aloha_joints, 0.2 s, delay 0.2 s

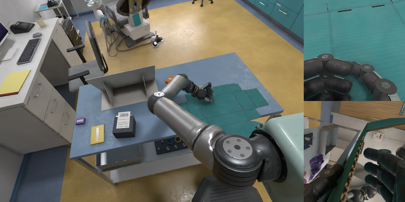R joints 59 70 -123 116 8 39 16, 288 -103 47, -1 99 -15, -31 14 94, 30, tips 0 -25 145, 23 22 146, 0 22 146, -23 23 147. L joints 74 32 -100 71 -41 36 121, 574 38 18, -14 -75 -65, -97 23 -7, 0, tips 0 -1 144, 23 -11 108, 0 -11 108, -23 -11 108. Torso joints 781. Base. Camera -44 410 893, 62 1 -78, -14 -98 -13
[1.292, 0.555, -1.743, 1.238, -0.722, 0.626, 2.113, 0.00, 0.000, -0.001, 0.144, 0.023, -0.011, 0.108, 0.000, -0.011, 0.108, -0.023, -0.011, 0.108, 1.022, 1.219, -2.140, 2.024, 0.142, 0.684, 0.278, 0.24, 0.000, -0.025, 0.145, 0.023, 0.022, 0.146, 0.000, 0.022, 0.146, -0.023, 0.023, 0.147, 0.781, 0.000, 0.000, 0.000]

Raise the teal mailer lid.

[1.282, 0.543, -1.754, 1.223, -0.728, 0.623, 2.113, 0.06, 0.000, 0.014, 0.151, 0.023, -0.011, 0.108, 0.000, -0.011, 0.108, -0.023, -0.011, 0.109, 1.125, 1.308, -2.033, 2.128, 0.025, 0.668, 0.620, 0.23, 0.000, -0.024, 0.145, 0.023, 0.023, 0.147, 0.000, 0.023, 0.147, -0.023, 0.023, 0.147, 0.780, 0.000, 0.000, 0.000]
